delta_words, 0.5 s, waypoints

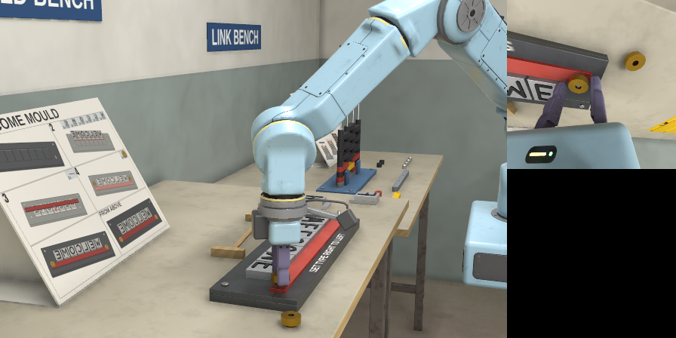R 41 336 911, 0 100 0, 11 0 -99, 38. Camera 383, 0 19 98, 100 0 0

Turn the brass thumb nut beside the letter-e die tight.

R right 14 away 12 ccw 63
